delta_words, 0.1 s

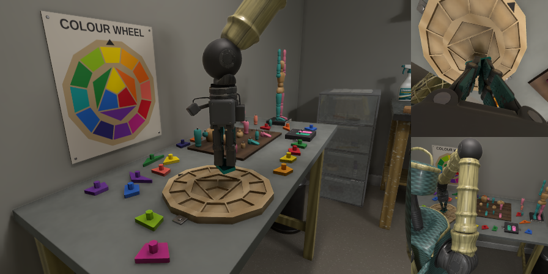R 40 213 558, 1 100 1, 20 -1 98, 8. Base. Camera 297, -1 27 96, 100 4 0

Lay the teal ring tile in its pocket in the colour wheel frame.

R left 32 near 39 tipnear 1 ccw 15 close 7 B500500500
